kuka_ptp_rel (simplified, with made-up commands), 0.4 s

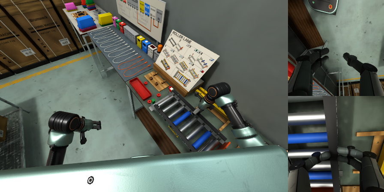R joints -3 38 110 41 -103 73, 397 -383 90, 0 2 -100, 50 -87 -2, 15, tips 0 -22 131, 12 11 132, -12 11 132. L joints -19 19 140 17 -107 -66, 330 270 129, 21 0 -98, -15 99 -3, 36, tips 0 27 145, 12 -26 146, -12 -26 147. Torso joints 891. Base. Camera 123 -7 731, 56 -4 -83, -8 -100 0

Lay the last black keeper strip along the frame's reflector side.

R: PTP_REL {A1 -0.22, A2 -1.25, A3 -1.18, A4 -1.46, A5 0.86, A6 -1.12}
R: GRIP(0.3)
L: GRIP(36.1)
